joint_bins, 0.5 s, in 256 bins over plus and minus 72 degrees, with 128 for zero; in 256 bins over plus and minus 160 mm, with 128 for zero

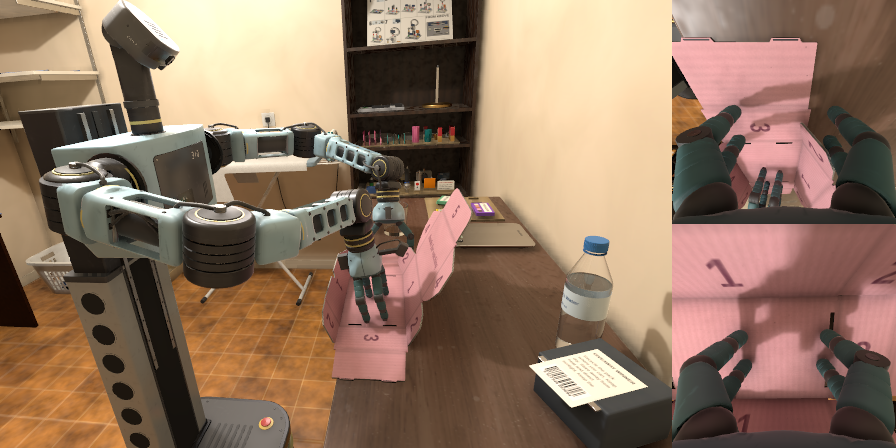R joints 81 22 -93 89 -109 79 -21, 517 -45 821, 19 0 -98, 1 -100 0, 75, tips 19 -46 131, 19 46 131, -19 46 131, -19 -46 131. L joints 87 44 -99 82 -77 68 35, 543 176 833, 2 -30 -95, 100 1 2, 90, tips 19 53 131, 19 -53 132, -19 -53 131, -19 55 131. Torso joints 630. Base. Camera 566 -741 1270, -16 92 -36, 99 15 -7

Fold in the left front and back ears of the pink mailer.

128 128 128 128 128 128 128 172 128 128 128 128 128 128 128 128 128 128 128 128 135 110 121 132 116 133 155 178 128 123 128 128 136 128 128 137 129 128 120 129 129 128 128 128
